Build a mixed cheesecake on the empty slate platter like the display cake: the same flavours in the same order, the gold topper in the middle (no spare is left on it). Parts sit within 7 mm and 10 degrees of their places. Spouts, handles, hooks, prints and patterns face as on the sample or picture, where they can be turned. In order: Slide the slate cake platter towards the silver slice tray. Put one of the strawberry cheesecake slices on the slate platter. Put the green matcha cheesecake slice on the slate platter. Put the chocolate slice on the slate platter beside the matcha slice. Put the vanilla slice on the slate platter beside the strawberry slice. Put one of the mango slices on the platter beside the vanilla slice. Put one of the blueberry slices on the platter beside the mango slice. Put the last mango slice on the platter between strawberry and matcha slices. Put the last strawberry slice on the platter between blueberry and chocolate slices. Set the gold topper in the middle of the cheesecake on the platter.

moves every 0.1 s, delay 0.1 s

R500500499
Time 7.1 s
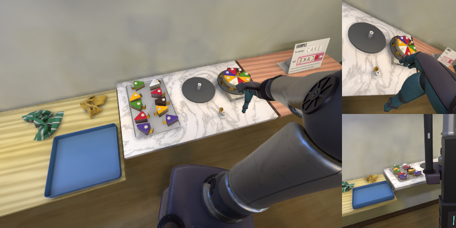C558 R584634353500600500515500599096t515488623i521606624m504606625r487607622l472604602e547528267

B502498505
B506494516
B512489532
R502500500 B519485546
B524481558
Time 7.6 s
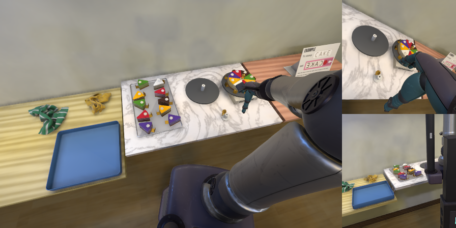C558 R584634354500600500515500599096t515488623i521606624m504606625r487607622l472604602e547528266

B527479565
B528478569
B527478569
B525480564
B522482555
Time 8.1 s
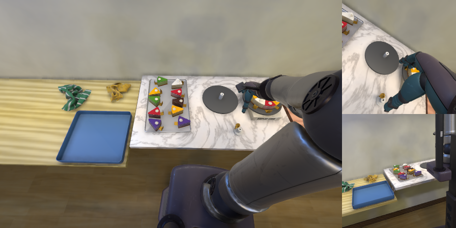C558 R584634353500600500515500599096t515488623i521606624m504606625r487607622l472604602e546528265

B517486543
B511491529
B505496514
hold
hold
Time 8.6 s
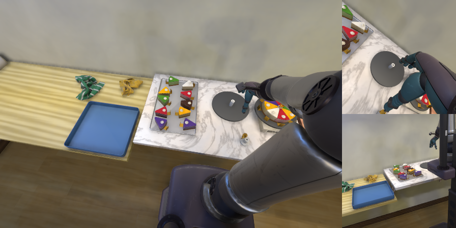C558 R584634353500600500515500599096t515488623i521606624m504606625r487607622l472604602e547528266

hold
hold
hold
R500503499e500503500
R500510498e500511500
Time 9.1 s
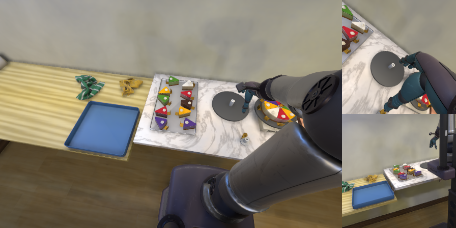C558 R584634353500600500515500599096t515488623i521606624m504606625r487607622l472604602e547528267

R500519498e500519500
R500528499e501525502
R501533499e502528504
R501532499e502529503
R500530499e501529501
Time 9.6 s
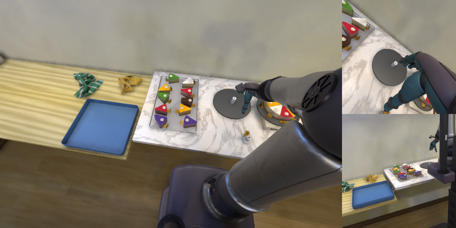C558 R584636353500600500515500599096t515488623i521606624m504606625r487607622l472604602e548527267

R500528499e500528500
R500524499e499528498
R500517499e497524495
hold
R500503499
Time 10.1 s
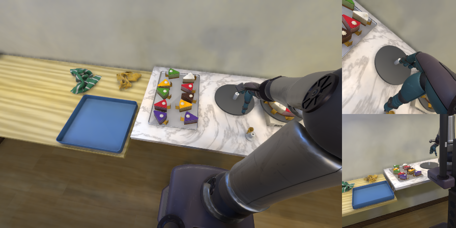C558 R584635353500600500515500599096t515488623i521606624m504606625r487607622l472604602e548527267

hold
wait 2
Rr500499500
Ri501500500m501500500r500480501l501492504
Ri502500500m502500500r501448487l503463506
Ri502500500r502438457l507439486
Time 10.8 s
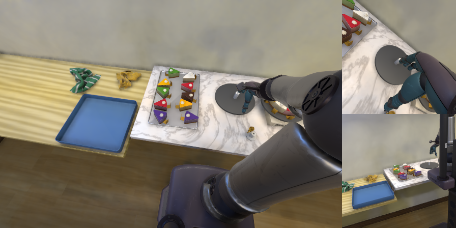C558 R584634353500600500515500599096t515488623i522605624m505606625r487593623l472599605e547528267

Rr502460447l506448460
Rl504475456
Rr501499488l500496471
Rr500500498l500500492
R501500500500501500500t500505501i500493501m500494500r500500497l500501496
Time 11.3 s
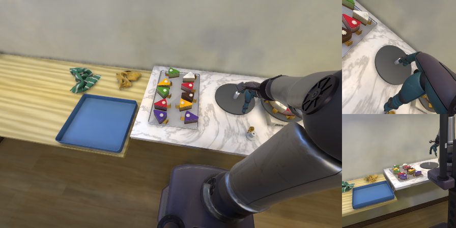C558 R584634353500600500515500599096t515488623i523606624m506606625r490540569l478538562e547528267

R502500503499504500500t500512501i500485501m500488500
R504500508499508501500t500513501i501486501m500488500
R507500515498513501500t500513500i501489500m500488500
R509500520498517501500t500512500i500489500m500488500
R511499524497521501500t500513500i500489500m500488500
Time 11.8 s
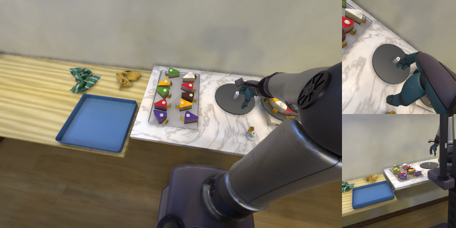C558 R586634356499600498524502597070t515504624i524588626m506590625r490540566l478539560e547528269

R512499526497523501500t500513500i500489500m501488500
R512499528497524501500t500511500i500490500m501488500
R513499528497525501500t500508500i500494500m500495500
R513499528497525501500t500502500i500496500m500495500
R513499527497526502500t500499500m500499500
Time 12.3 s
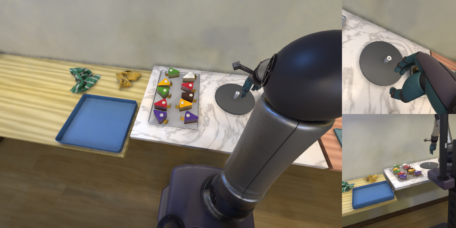C558 R590634367496600494553507584038t515521624i524572626m506574625r490540566l478539560e543531281

R513499527497526502500t500504499i500496499m500496499r500500499l501500499
R513499527498525502500t500502500i500500499m500499500l501500500
R514499527498525502500t500505499i500498499m500497499
R514499527498525503500t500499500i500502500m500500501
R513500527498525503500t500499500
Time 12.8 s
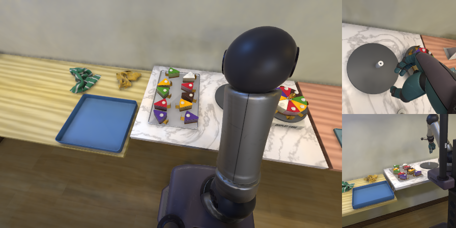C558 R595634378490599493579512560032t515524624i524570625m506571625r490540566l479539559e535538297

R513500527498525503500i500502501
R513503527499525503500
R513508526499524504500m500500499
R513524524499523504500
R511540522499520503500
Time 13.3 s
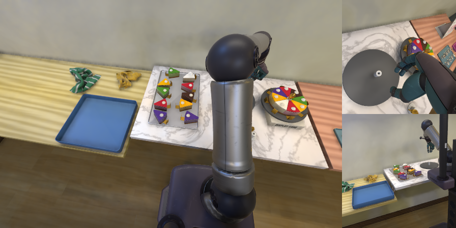C558 R600635390483598495594518530034t515522624i524572626m506571625r490540566l479539559e532549313

R509553516500516502500
R506557511500511502500
R504551505
R502541502
R501526500500502500500
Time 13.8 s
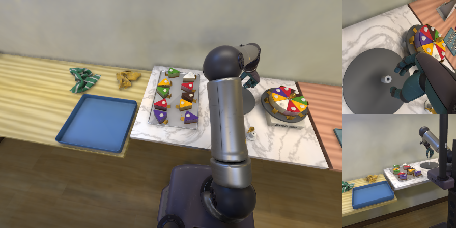C558 R603655395479598497597521512035t515522624i524572626m506571625r490540566l479539559e535564326

R501514499
hold
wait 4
R500499498
hold
R500498498
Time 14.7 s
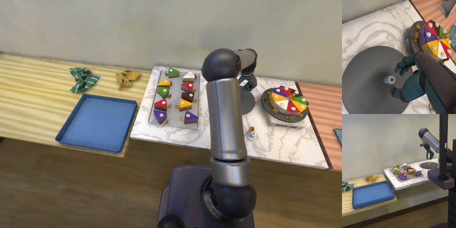C558 R603661396479598497597521510035t515522624i524572626m506571625r490540566l479539559e535567329

R501498498
hold
hold
hold
hold
R500508499501499500500
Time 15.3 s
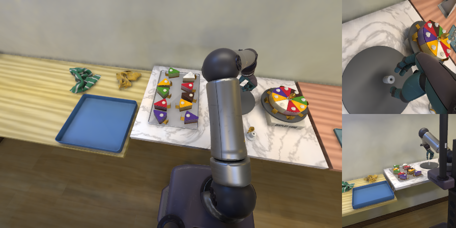C558 R603660395479598497597521510035t515522624i524572626m506571625r490540566l479539559e535567329

R500516498
R500521498
R500520499
R500519499
R499518499
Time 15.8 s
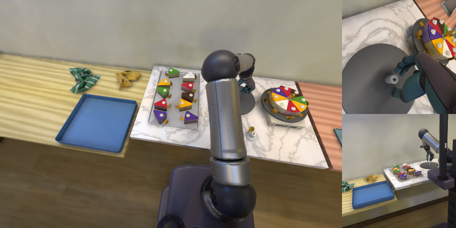C558 R603666395480598498597521511035t515522624i524572626m506571625r490540566l479539559e535569330

R497514498
R494510498
R488505497
R483502497
R479500497
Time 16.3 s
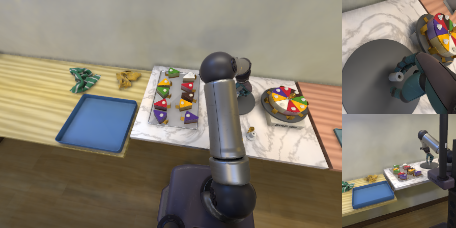C558 R601671395480598498597520511036t515522624i524573626m506572625r490540566l479539559e534571331

R476500497m500499500
R476500497i499498499
R478499497i499497499m500498500
R484498497
R492494498
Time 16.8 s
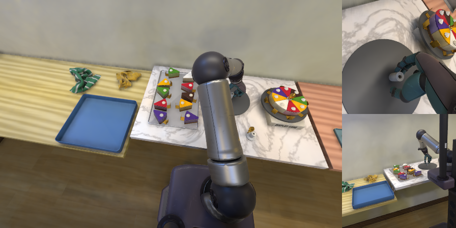C558 R592671394480598498597520512035t515522624i523572625m506572625r490540566l479539559e528570330

R500488499i500498500e497497497
R504481499e499494496
R504476499
R503475499i500501500
R502481499m500501500
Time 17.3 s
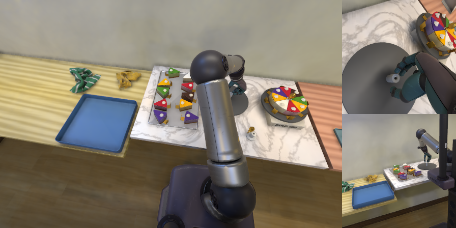C558 R591666394480598498597521511034t515522624i523570625m506571625r490540566l479539559e527568328

hold
hold
R501498499
hold
hold
R491499503500503502500t500511500i500489500m500488500
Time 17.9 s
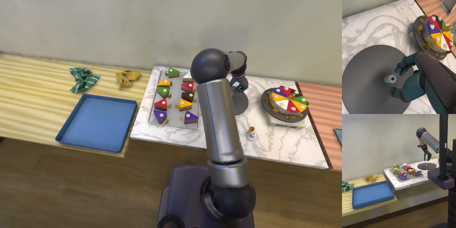C558 R592662394480598498597521512035t515522624i523571625m506572625r490540566l479539559e527566326

R479499507500505503500
R464500512500507504500t500511500i500489500m500489500
R453500515500509505500t500504499i500498499m500498499
R444500518500511506500t502516494i499492497m499492496r500500498l500500498
R439500520500512506500t500501499i500498499m500498499r500500501l500499500
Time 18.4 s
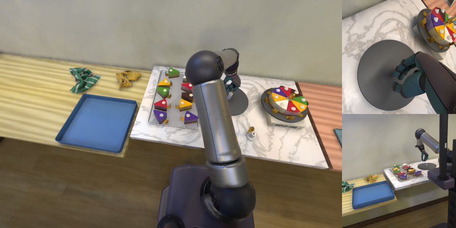C558 R580662398475597500597525503010t515535624i523559625m506559625r490540566l479539559e523567327

R436500521500512507500t501512496i499493498m500493497r500500499l500500499
R435501521500512507500t502519491i498490496m499490495r500500497l500500498
R439503520501512507500t503524488i498488495m499488494r500500497l501501497
R444505518501511506500t499489504i501506502m500506503r500500502l500500502
R454509514501509505500t499490504i501504502m501506504r500501501l500500501
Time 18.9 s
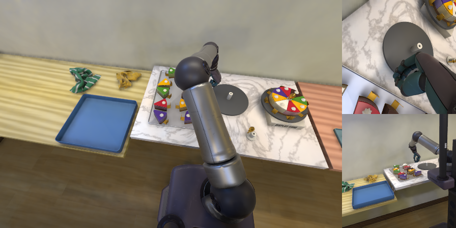C558 R554663407467594505593533487000t516547619i523554623m506550621r490540563l479539556e516572327

R465512511500506504500i501505502r500500502l500500502
R479510506500504503500t499495502i500501501m500503502r500500501l500500501
hold
Rt500499501
hold
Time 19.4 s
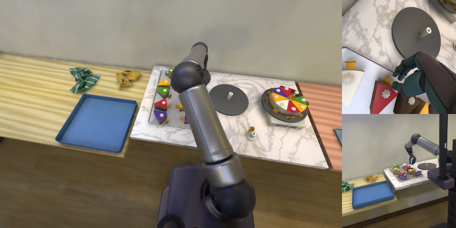C558 R543666411464593508591537480008t515536624i524558625m506558625r490540566l478539559e513577329

hold
R499513498
R499526498
R499532497e495518506
R500528498
R501520498
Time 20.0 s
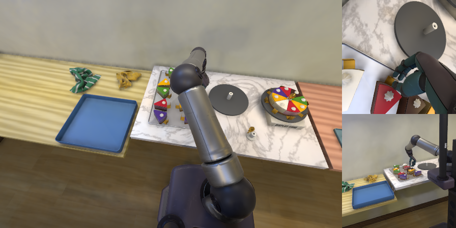C558 R542674411463593508591538480007t515536624i524558625m506558626r490540566l478539559e513580330

R501513498t500505500i500495500m500495500
R501507499
R501504499t500505500i500494500m500494500
Rt500503499i500499499m500499499
Rt501510496i499497498m500497498r500500499l501500499
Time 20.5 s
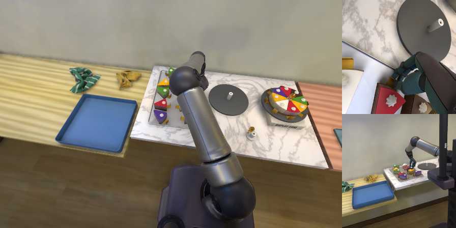C558 R542678411463593508591538480000t515538625i524553626m506553626r490540566l478539559e512584331

Rt502517493i499495497m500495496r500500497l501500497
Rt502518493i498493498m500494497
Rr500500497l501500497
Rt502516494r500500497l501501498
R500493499i499494497l501501498
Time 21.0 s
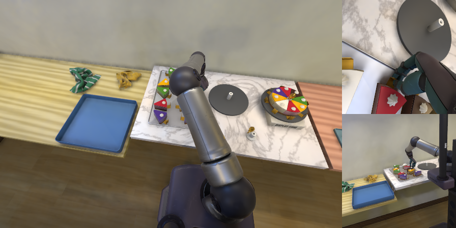C558 R542679411464593508591537480000t515540624i523553625m507553625r490540562l479539556e512584331

R500482499r500500497l500500498
R503469496501503501500
R509457490501508501500m499493497r500501497l500500498
R515455483501514500500
R520461477500519500500
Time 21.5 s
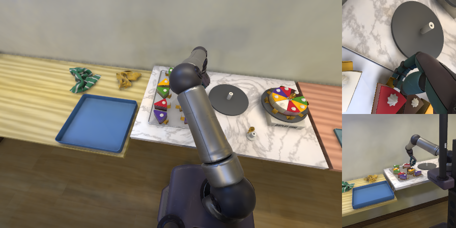C558 R544669409464593510589538476000t515541624i524553625m507553625r490540558l479540553e512579329

R523472473500523500500r500501499l500501499
R525483471500524500500
R526490471500525500500
R527495471500525500500r499501499l500501499
R527497470499525500500
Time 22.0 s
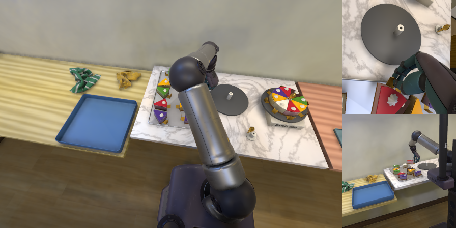C558 R553660399469593521578538450000t515541624i524553625m506553625r490541557l478541552e512570324

R527499470499525500500
R526499470500525500500
R526499471500525500500e502497499
R526499471500526500500
R526499471500526501500
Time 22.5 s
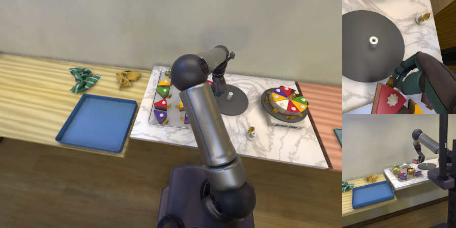C558 R564660388479593530556537426000t515541624i524553625m506553625r490542556l478542551e513567323

R526499471500525500500
R525499471500525500500
R525499471500525500500
R525499471500525500500
R526499471500525500500
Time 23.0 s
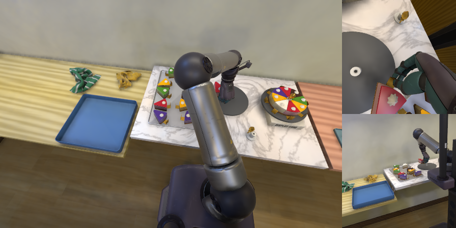C558 R574660377490593536526537411000t515541624i524553625m506553625r490542556l478542551e515566323

R526499471500525500500
R525500472500524500500
R523502473500523500500
R520508478500520500500
R515516483500515500500
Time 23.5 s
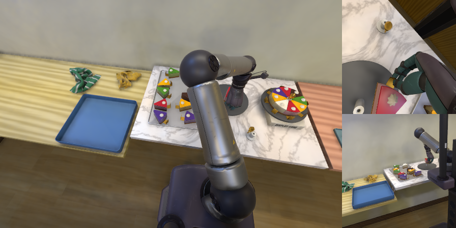C558 R584661367503593537495537407000t515541624i524553625m506553625r490542556l478542551e519565323

R510519489500509500500
hold
R503506496500502500500
hold
hold
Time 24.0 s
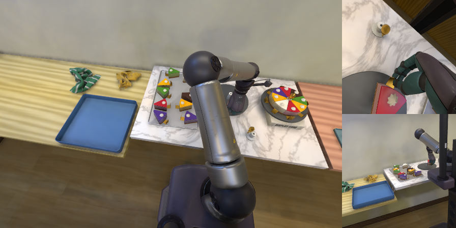C558 R588666363507593536485537408000t515541624i524553625m506553625r490542556l478542551e521567326

hold
R501503500501498502500e501504503
R501508500501496503500e503506505
R501516500e504510508
R501521501e505512509
R501522502
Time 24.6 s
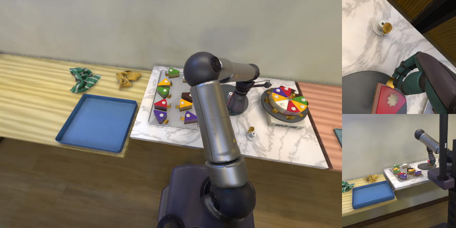C558 R588668364504593536487537408000t515541624i524553625m506553625r490542556l478542551e522569327

R501518503
R501512503500500500500
R501508502t501512496i499496499m499495498r500501500
R501504502t500504498i500498499m500498499
R501502501t500499500i500501500m500501500r500499500
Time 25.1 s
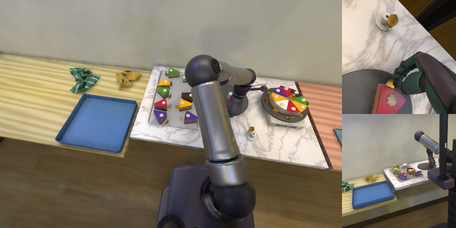C558 R588675365503593536487536408000t515541624i524554625m506553625r490542556l478542551e523573330

R500501500t500497500i500503500m500503500r500499500
Rm500503500
R500500499
Rm500502500r500500502l500499501
Rt500499500r500500504l500499504
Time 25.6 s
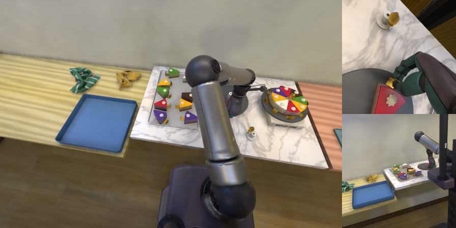C558 R588676365503593536487536408005t515537624i524557625m506556625r490542556l478542551e524574331

Ri500501500r500499503l500499503
R500494499r500499506l501499505
R500483499l500500503
R492474502499496499500r500500504l500500503
R479469507499491499500r500500502
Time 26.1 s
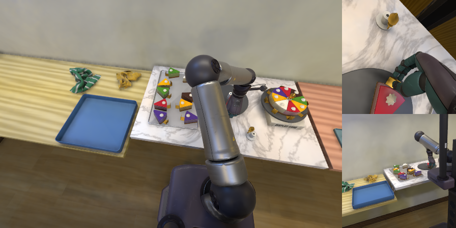C558 R588675365503593536487536408007t515536624i524558625m506558625r490540563l478540556e523573330

R464471513500485499500r500500502
R452476517500481500500t500499500l501500501
R446484519500478500500
R442490520500476500500
R441495520501476500500l500499501
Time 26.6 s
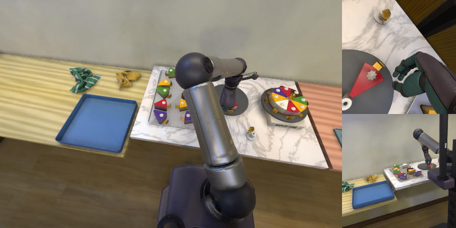C558 R574664371497593536506536407007t515536624i524558625m506558625r490540566l479540558e515566323

R441497521501476500500e472501485
R441499521501476500500
R441499521500476500500
R441500521500476500500
R440499521501475500500
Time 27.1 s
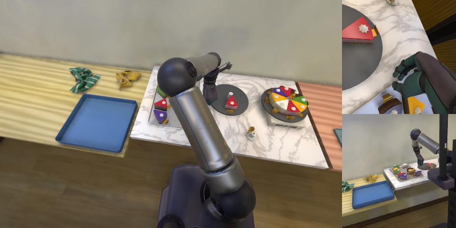C558 R549663379486593533536536414008t515535624i524558625m506558625r490540566l478539559e504566317

R440500521501475501500
R440499521501476501500
R441500521500476501500
R441500522501476500500
R443502521501477500500e484517500
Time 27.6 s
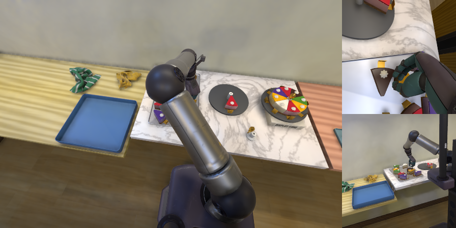C558 R525663388475593527563537431008t515535624i524558625m506558625r490540566l478539559e497568314

R446506519501478500500
R453511516500481501500
R465516512500485501500
R477515508501490501500
R488510504
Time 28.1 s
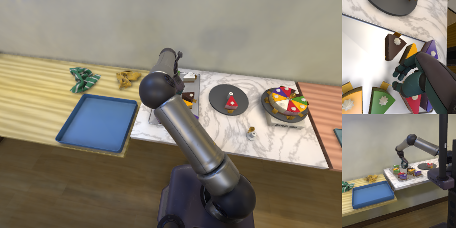C558 R504666395468593519580537452008t515535624i524558625m506558625r490540566l478539559e492575314

hold
R499501499
R501500499500500500500
hold
R501499499
R501500499
R501506499
